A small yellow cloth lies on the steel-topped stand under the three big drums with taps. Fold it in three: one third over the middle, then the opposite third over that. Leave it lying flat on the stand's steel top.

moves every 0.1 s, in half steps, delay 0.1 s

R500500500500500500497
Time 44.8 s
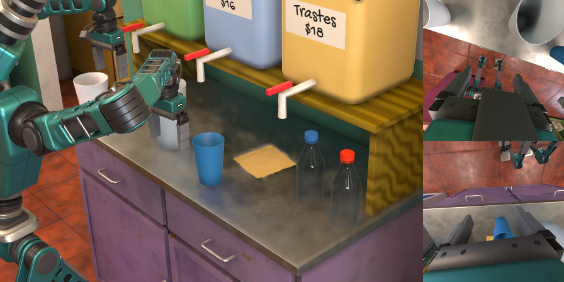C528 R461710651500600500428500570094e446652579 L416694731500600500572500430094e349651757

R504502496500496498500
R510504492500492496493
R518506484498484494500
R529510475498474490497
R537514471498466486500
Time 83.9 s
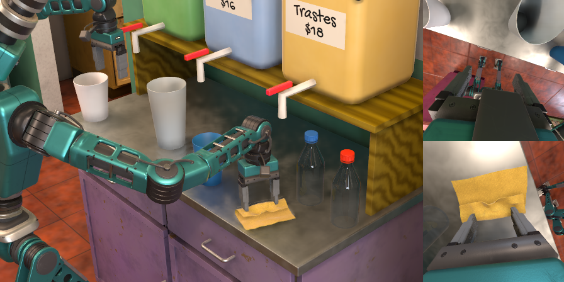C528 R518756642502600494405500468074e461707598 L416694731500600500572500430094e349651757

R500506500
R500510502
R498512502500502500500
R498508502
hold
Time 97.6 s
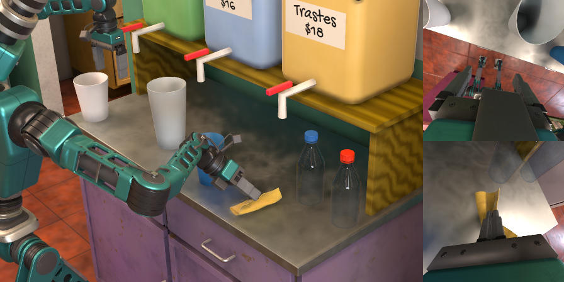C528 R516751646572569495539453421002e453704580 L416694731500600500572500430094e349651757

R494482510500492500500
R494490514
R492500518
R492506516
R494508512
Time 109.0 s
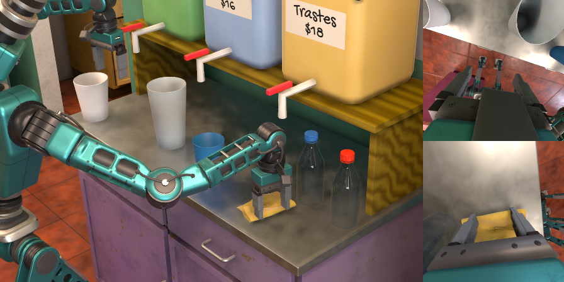C528 R525756634500600500412500452072e460715604 L416694731500600500572500430094e349651757

hold
R502500498
R504500494500498500500
R506502490500496500500
R506502488500494500500
R506500490
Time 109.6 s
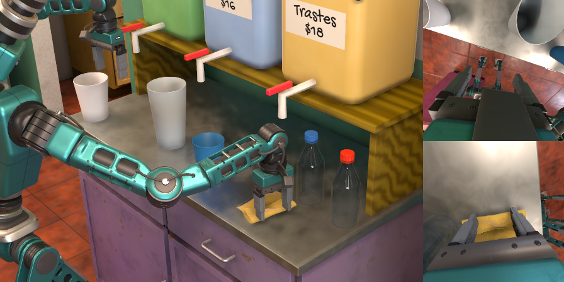C528 R526756632500600500413500450072e460715603 L416694731500600500572500430094e349651757

R504500494500498500500
hold
R500500498
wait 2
R502504500
R502506498
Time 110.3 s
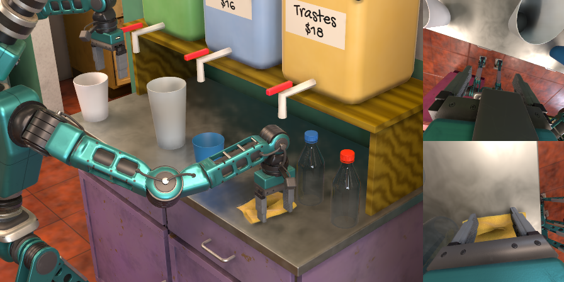C528 R527757631500600500414500449072e460714603 L416694731500600500572500430094e349651757

R500508498
R500510498
R500508500
hold
R500502500
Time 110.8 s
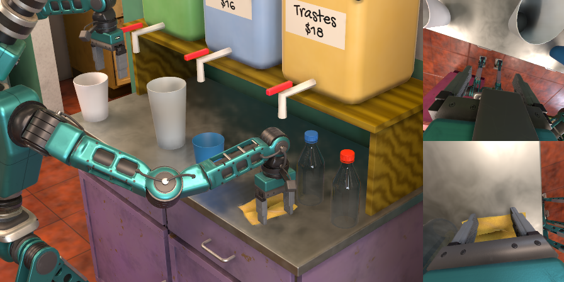C528 R527758631500600500414500449072e460715603 L416694731500600500572500430094e349651757

R500500500
R500488502
R498478502500500500513
R498476504
R498482506500502500522
R498488508
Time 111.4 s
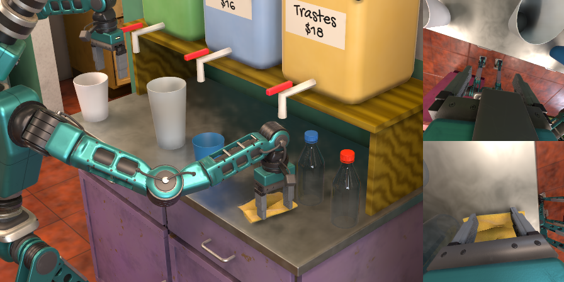C528 R527753632500600500414500450072e460713603 L416694731500600500572500430094e349651757

R498494506
R498498504
hold
hold
hold
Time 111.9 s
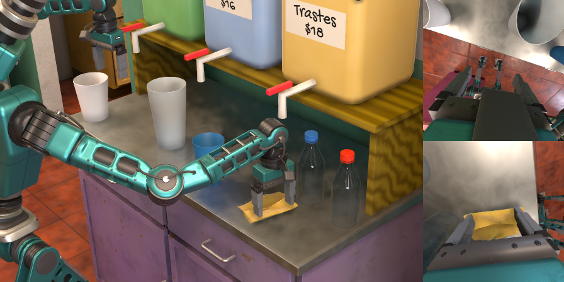C528 R526753633500600500414500450094e460713604 L416694731500600500572500430094e349651757

hold
hold
R500508502500502500500
R500516504
R500520502500504500500
R500520500500504500500
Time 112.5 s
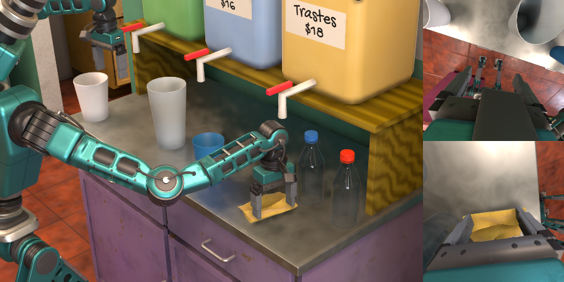C528 R526755633500600500413500451094e460714604 L416694731500600500572500430094e349651757

R500518500500504500500
R500514500500504500500
R500508498
R500504498
R500496498
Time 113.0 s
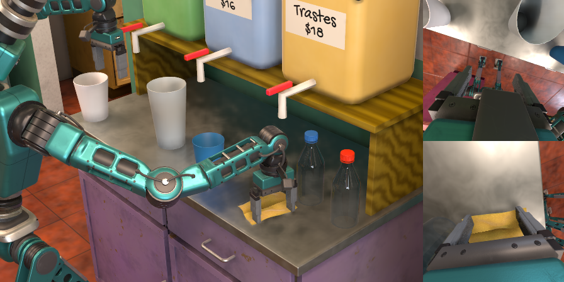C528 R526758633500600500411500454094e460715604 L416694731500600500572500430094e349651757

R500488498500500500495
R500478500
R500474500500500500490
R500484500500500500482
R500494500500500500475
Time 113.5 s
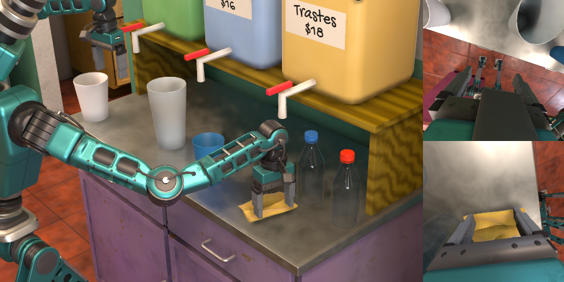C528 R526753633500600500411500454075e460714604 L416694731500600500572500430094e349651757

hold
R500500500500502500477
R500500500
R500500500500500500478
hold
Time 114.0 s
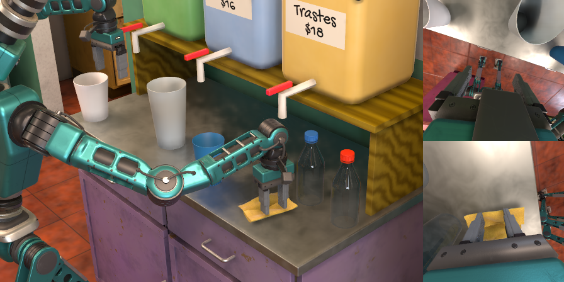C528 R526753633500600500411500454035e460714604 L416694731500600500572500430094e349651757

R500500500500500500490
R500502500
R498508500
R498518500
R500522500
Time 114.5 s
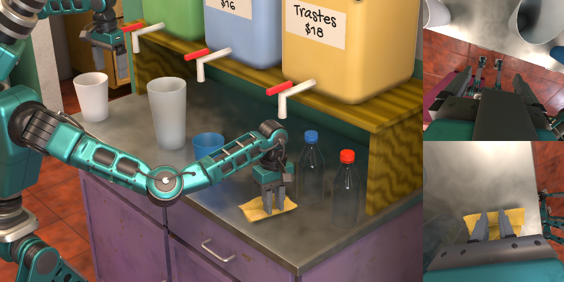C528 R526754633500600500411500454025e460714603 L416694731500600500572500430094e349651757

R502520500
R500516500
R500510500
R500502500
R500490500
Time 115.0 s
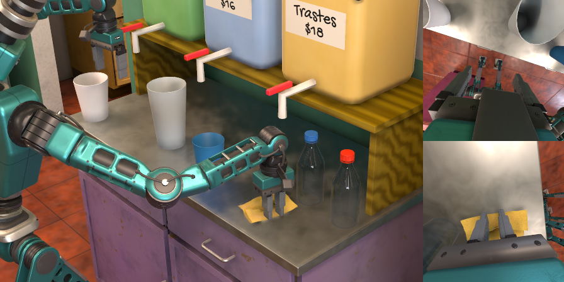C528 R526758633500600500411500454024e460715604 L416694731500600500572500430094e349651757

R500478500
R500470500
R500474500
R500486500
hold
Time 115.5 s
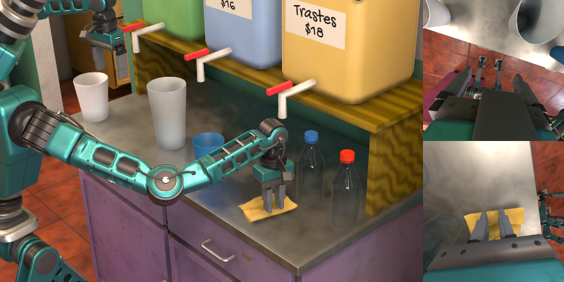C528 R526752633500600500411500454025e460713604 L416694731500600500572500430094e349651757

R500498500
hold
hold
R496498504498490496500
R494494510496478490500
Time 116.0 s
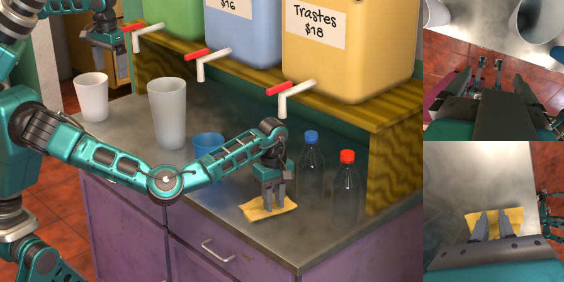C528 R526752633500600500412500453025e460713604 L416694731500600500572500430094e349651757

R490490518494464482500
R483486524493452476500
R479486524491446474500
R478488517491444474500
R474492511491444474500
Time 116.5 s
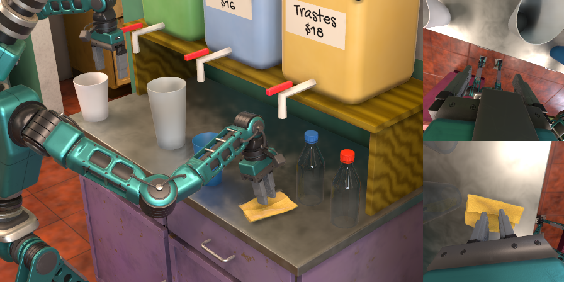C528 R522749638522598497439511421025e457715595 L416694731500600500572500430094e349651757

R470496507491446474500
R470496503491446474500e472474433
R472496501493446474500e467472435
R472498501493446476500e461492445
R472500497491446476500e453514455
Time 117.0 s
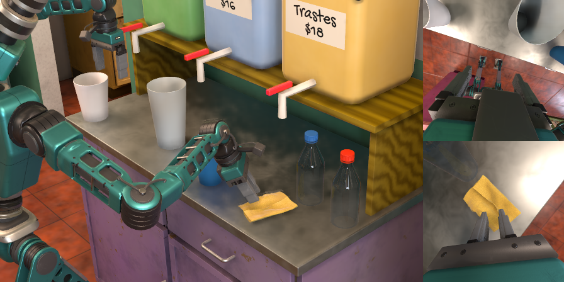C528 R514747640546589507491512401025e449710577 L416694731500600500572500430094e349652757

R472502493491448476500
R472500491491450476500
R478498494492460480500e453518469
R486500496494474486500
R494500498496486492500
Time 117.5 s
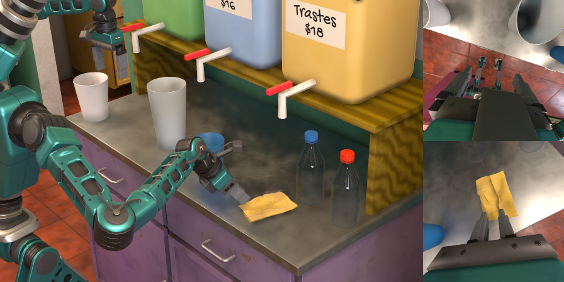C528 R506747638558578525539500408025e434715565 L416694731500600500572500430094e349652757

hold
hold
hold
R510506510
R521510524500498500500
R535514539498496500500
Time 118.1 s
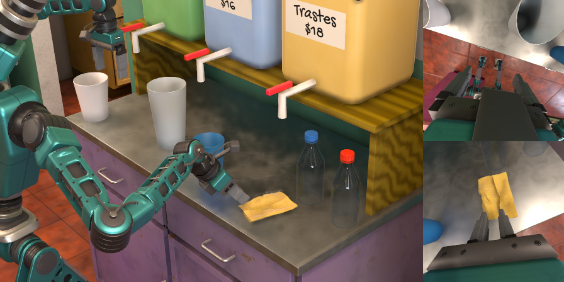C528 R507747639558577525540500409025e434715565 L416694731500600500572500430094e349652757

R543516549498496500500
R547518545496498498500e555468539
R543518537e535514545
R533520529500498498500
R522524518500498500500
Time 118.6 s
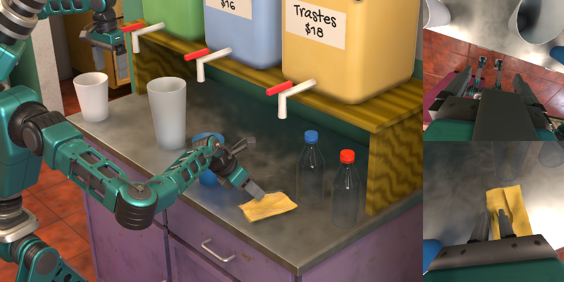C528 R518752650558578524542497410025e447708574 L416694731500600500572500430094e349652757

R510522506
R502516502
R500512500
R500508500500500500494
R500510498
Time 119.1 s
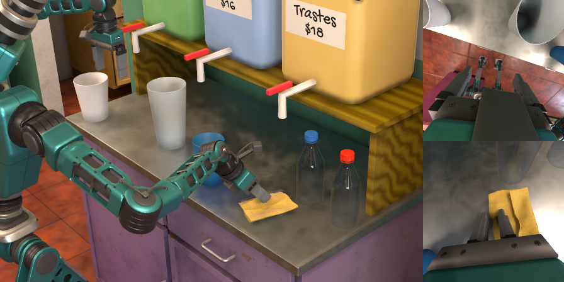C528 R521756653558577525543497410025e448713578 L416694731500600500572500430094e349651757

R502510496500500502489
R502510496502500502500
R500510496502500502495
R502510494
R502510494502500504495
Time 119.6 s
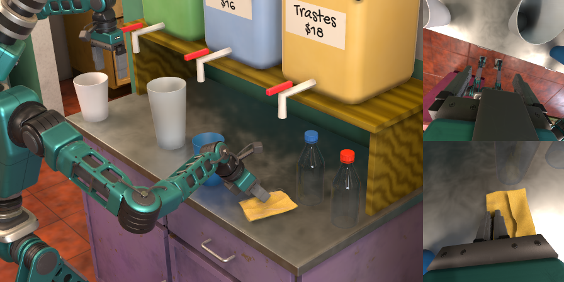C528 R522756652559577526543497410008e448712577 L416694731500600500572500430094e349652757

R502510492
R502510492
hold
hold
hold
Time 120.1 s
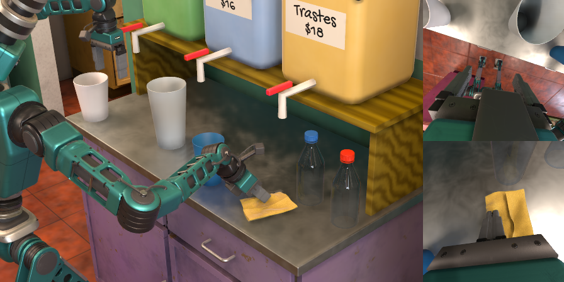C528 R523756651558577527544499410002e448712576 L416694731500600500572500430094e349652757

R502502494500500502500
R502494492504500504500
R504480488512500506500
R506470484516502508500
R511472476522502510500e490474478
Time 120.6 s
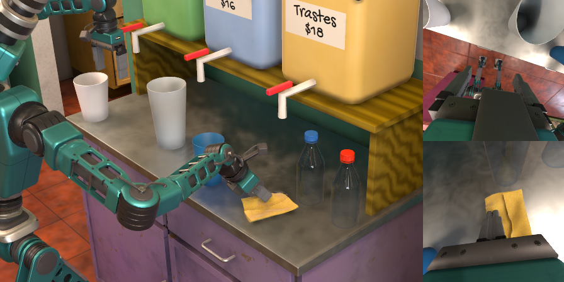C528 R523753649555577531543506410002e447708574 L416694731500600500572500430094e349652757

R515480468528502513500e481488474
R517492464532504513500e476510479
R517502466530504513500
R513512470526502511500
R511516476522502506500
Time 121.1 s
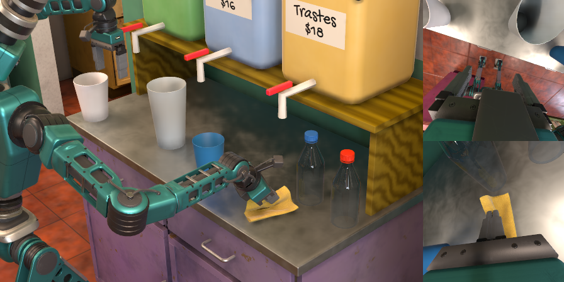C528 R528751639547572552538536415002e442710569 L416694731500600500572500430094e349652757

R506516484514502504500
R504512490508500504500
R502506496504500502500
hold
hold
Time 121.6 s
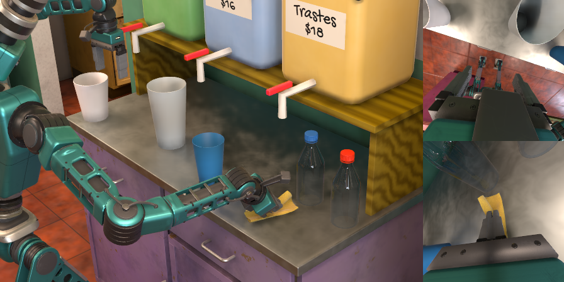C528 R529753637545569557537544418002e440714569 L416694731500600500572500430094e349652757

R500502500500500500510
R500502500500500500506
hold
R500500498496500500500
R500500498490500498510
R502500496486500496500
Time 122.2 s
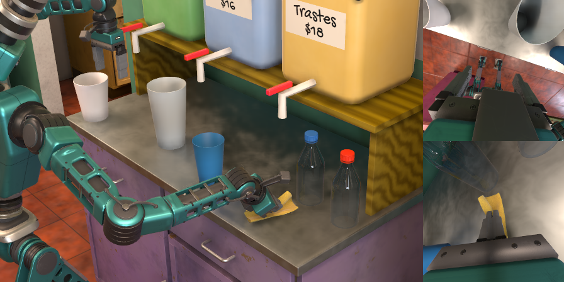C528 R529754636546570555537542417002e440713569 L416694731500600500572500430094e349652757

R502500496484500496516
R502500496480500494500
R502500494478500492506
R502498494480500492500
R502500496484500492500
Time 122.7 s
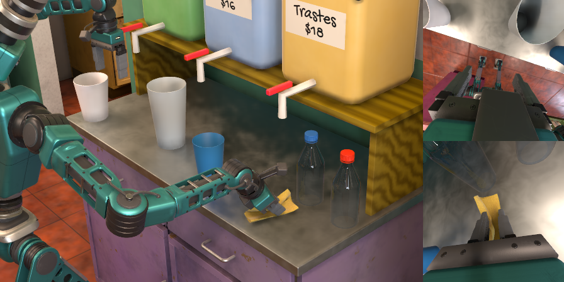C528 R529753635550575542539524411024e443707569 L416694731500600500572500430094e349652757

R500502498490500496500
R500500500
hold
hold
R500502500504500502497
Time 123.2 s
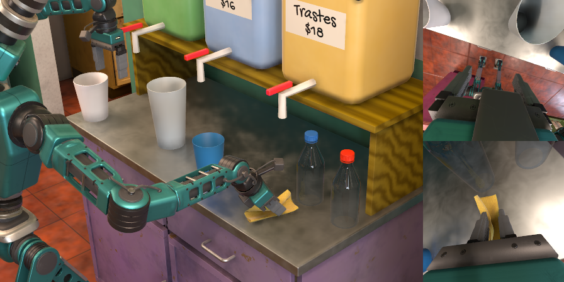C528 R529754635552577538539517410024e443705569 L416694731500600500572500430094e349652757

R500506502506500502500
R500508502508500502500
R498508502508500504500
R498506502
R500506502502500500504
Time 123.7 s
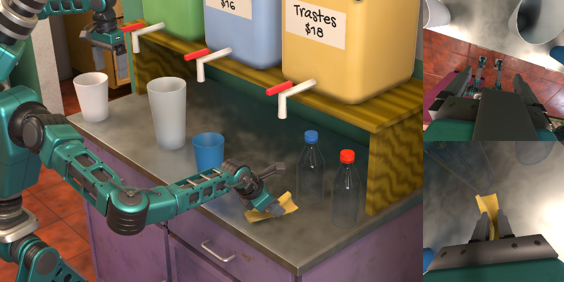C528 R529755635550576542539524411021e443707569 L416694731500600500572500430094e349652757

R500504502500500500500
R498504504498500500508
R498504504496500500500
R498504502496500500500
R498504502
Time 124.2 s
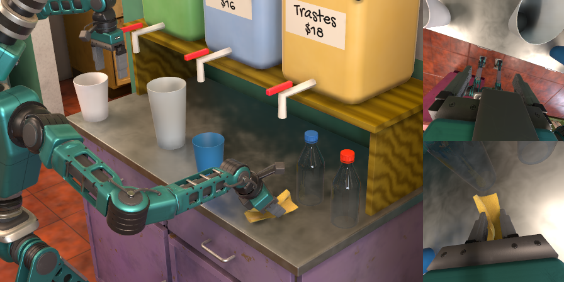C528 R529755636551576541539522411029e443707569 L416694731500600500572500430094e349652757

R498504504498500500500
hold
R498504502500498500503
R498504500
hold
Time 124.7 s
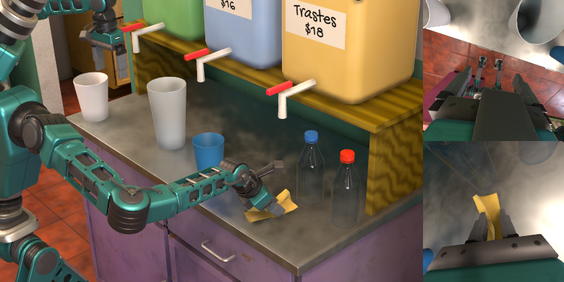C528 R529755637551576541540521411030e443707569 L416694731500600500572500430094e349652757

hold
R500504498498500502497
hold
R500504500500502500490
hold
